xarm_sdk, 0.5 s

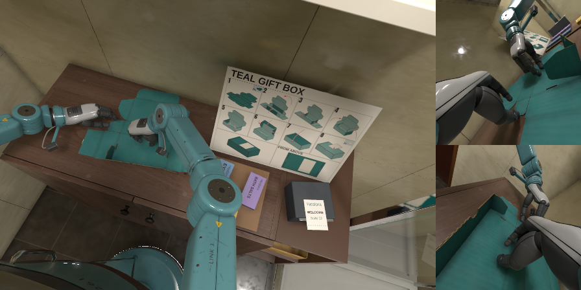R 521 75 17, 0 -1 -100, 2 100 -1, 12, tips 15 27 124, 16 65 125, 7 43 74. L 550 211 27, 35 -41 -84, -54 65 -54, 14, tips 13 -26 125, 15 -66 126, 6 -43 74. Base. Camera 211 -199 797, 43 5 -90, 28 -96 8
right.set_servo_cartesian([520.6, 74.9, 16.6, -179.4, 0.0, 178.7])
right.set_gripper_position(110)
right.move_thumb(15.1, 27.1, 124.5)
right.move_index(15.5, 65.5, 125.1)
right.move_middle(6.6, 43.5, 74.4)
left.set_servo_cartesian([550.5, 211.0, 26.5, -147.5, 0.0, -139.8])
left.set_gripper_position(125)
left.move_thumb(13.4, -25.5, 124.9)
left.move_index(15.3, -65.8, 125.9)
left.move_middle(6.4, -43.4, 74.1)
base.move(0.0, 0.0, 0.0)

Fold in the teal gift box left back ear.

right.set_servo_cartesian([518.1, 71.5, 4.7, -178.1, -0.3, 178.8])
right.set_gripper_position(150)
right.move_thumb(15.7, 27.5, 124.6)
right.move_index(15.1, 73.7, 126.9)
right.move_middle(6.5, 43.5, 74.0)
left.set_servo_cartesian([552.4, 201.6, 47.3, -147.4, -0.2, -140.0])
left.set_gripper_position(15)
left.move_thumb(16.4, -27.4, 124.0)
left.move_index(15.2, -65.9, 125.9)
left.move_middle(6.0, -43.5, 74.1)
base.move(-0.1, 0.0, 0.0)
